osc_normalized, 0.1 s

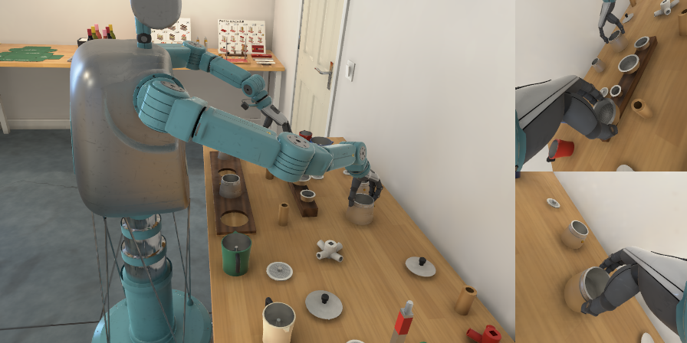R 669 -238 872, 0 0 -100, 99 14 0, 76, tips 16 2 125, 21 94 126, 4 90 125. L 533 141 935, 1 0 -100, -75 67 0, 48, tips 15 -13 124, 21 -76 125, 4 -76 125. Base. Camera -91 -1068 1532, 37 80 -48, 92 -39 5

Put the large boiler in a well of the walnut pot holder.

[0.000, 0.000, 0.000, 0.000, 0.000, 0.000, -0.45, 0.000, 0.008, 0.000, 0.000, -0.012, 0.000, 0.000, -0.009, 0.000, -0.142, -0.030, 0.012, -0.013, -0.003, -0.084, 0.30, 0.000, 0.000, 0.000, 0.000, 0.000, 0.000, 0.000, 0.000, 0.000, 0.000, 0.000, 0.000]
